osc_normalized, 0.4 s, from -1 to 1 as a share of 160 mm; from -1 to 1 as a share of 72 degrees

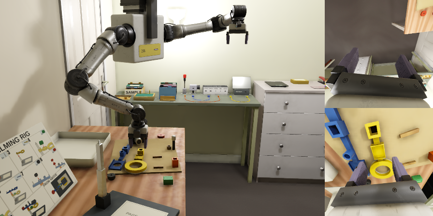R 288 -355 97, 0 0 -100, 85 52 0, 63. L 522 280 592, 4 -7 -100, -97 -25 -2, 94. Base. Camera 1199 -1383 691, -57 77 -28, 81 59 0

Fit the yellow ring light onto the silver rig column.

[0.000, -0.001, -0.276, 0.003, -0.001, 0.000, -0.34, 0.000, 0.000, 0.000, 0.000, 0.000, 0.000, -1.00, 0.000, 0.000, 0.000]
